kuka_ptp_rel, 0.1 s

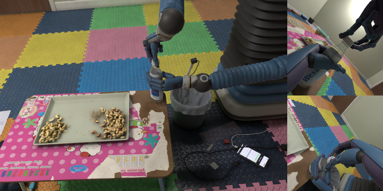R joints 82 -10 -93 67 -130 115 -34, 699 255 517, 0 0 -100, 34 -94 0, 28, tips 15 20 145, 24 61 141, 6 65 142, -9 32 64. L joints 5 0 4 96 113 -13 -22, 713 212 429, 71 -70 3, -70 -71 -2, 21, tips 18 -20 148, 23 -62 139, 5 -50 139, -10 -58 138. Torso joints 167. Camera 784 1079 1077, -3 -74 -67, -100 8 -5

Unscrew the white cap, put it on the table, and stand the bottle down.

R: GRIP(13.1)
R: SET_ring({ring_x 0.0, ring_y 0.9, ring_z -1.5})
L: GRIP(5.9)
